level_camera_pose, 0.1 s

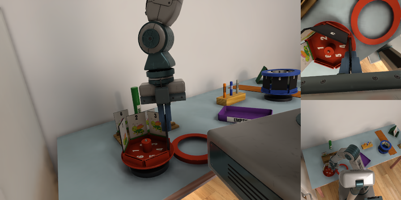R 19 194 415, 0 100 0, 100 0 -8, 3. Camera 311, -3 27 96, 99 12 0
R505549354500600500600500492003

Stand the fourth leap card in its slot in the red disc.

R505549354500600500600500491029
